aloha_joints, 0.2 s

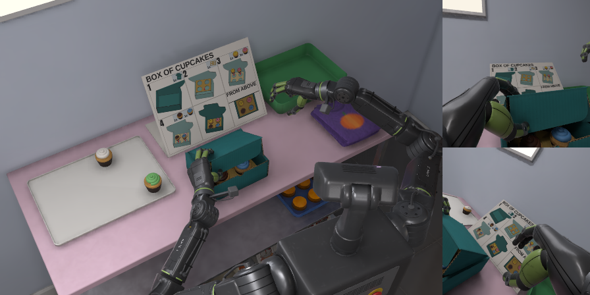R joints 79 51 -58 95 85 -47 6, 595 -154 234, 34 38 -86, 70 51 50, 56, tips 15 12 124, 23 82 125, 6 83 125, -10 40 66, -22 39 60. L joints 30 45 -35 125 6 -40 82, 535 112 139, 58 -61 -54, -76 -18 -62, 51, tips 17 -16 125, 24 -81 125, 6 -82 125, -10 -41 63, -21 -39 57. Torso joints 363. Base. Camera -489 535 1422, 62 -27 -74, -41 -91 -1
[0.517, 0.782, -0.618, 2.177, 0.097, -0.699, 1.433, 0.53, 0.017, -0.016, 0.125, 0.024, -0.081, 0.125, 0.006, -0.082, 0.125, -0.010, -0.041, 0.063, -0.021, -0.039, 0.057, 1.387, 0.889, -1.019, 1.662, 1.489, -0.815, 0.096, 0.58, 0.015, 0.012, 0.124, 0.023, 0.082, 0.125, 0.006, 0.083, 0.125, -0.010, 0.040, 0.066, -0.022, 0.039, 0.060, 0.363, 0.000, 0.000, 0.000]

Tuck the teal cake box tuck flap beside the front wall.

[0.505, 0.774, -0.613, 2.164, 0.075, -0.674, 1.434, 0.34, 0.015, -0.020, 0.124, 0.024, -0.077, 0.125, 0.006, -0.078, 0.125, -0.010, -0.041, 0.061, -0.021, -0.040, 0.056, 1.394, 0.889, -1.020, 1.657, 1.482, -0.832, 0.107, 0.58, 0.015, 0.012, 0.124, 0.023, 0.081, 0.125, 0.006, 0.083, 0.125, -0.010, 0.040, 0.065, -0.021, 0.039, 0.060, 0.363, 0.000, 0.000, 0.000]
